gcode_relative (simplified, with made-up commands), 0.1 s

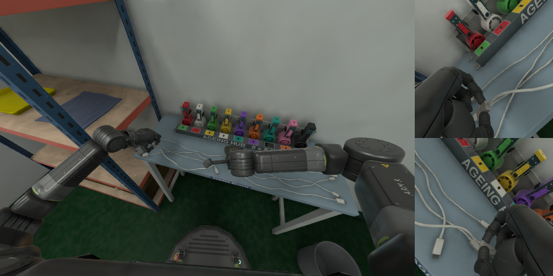R 416 -73 35, 4 -7 -100, 100 8 3, 0, tips 17 37 105, 18 57 108, 7 45 63, -10 43 56, -22 42 51. L 474 277 56, 11 -1 -99, -90 42 -11, 4, tips 16 -33 107, 19 -59 108, 6 -45 62, -10 -43 55, -22 -42 50. Base. Camera 91 6 580, 65 4 -76, 5 -100 0

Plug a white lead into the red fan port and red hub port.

T1 G91 G1 X-4.9 Y-3.5 Z0.2 A-0.6 B-0.2 C1.7 S0.0
T2 G91 G1 X-2.6 Y0.2 Z-5.7 A1.1 B0.1 C-0.5 S0.0
